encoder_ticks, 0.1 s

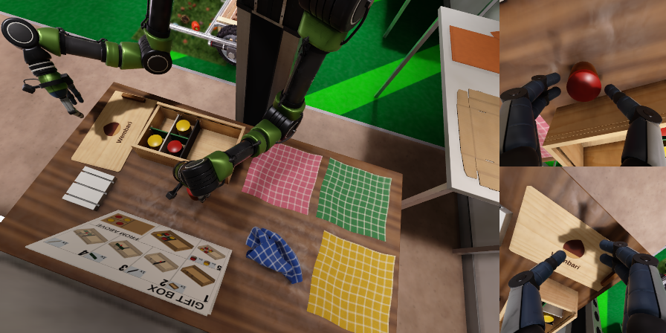R joints 35 15 104 45 -115 106, 483 -417 130, -1 1 -100, -49 -87 0, 49, tips 0 -34 145, 12 33 147, -12 33 146. L joints -9 3 108 41 -103 107, 463 87 68, 0 0 -100, -9 -100 0, 66, tips 0 42 145, 12 -41 146, -12 -41 146. Torso joints 635. Base. Camera 590 344 813, -38 -18 -91, -57 82 7
2446,2213,3233,2560,738,3253,49,0,-34,145,12,33,147,-12,33,146,1944,2085,3273,2518,873,3263,66,0,42,145,12,-41,146,-12,-41,146,635,0,0,2048

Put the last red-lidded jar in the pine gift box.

2446,2213,3232,2560,738,3253,49,0,-34,145,12,32,147,-12,33,146,1945,2082,3266,2517,881,3255,66,0,42,145,12,-41,146,-12,-40,146,635,0,0,2048
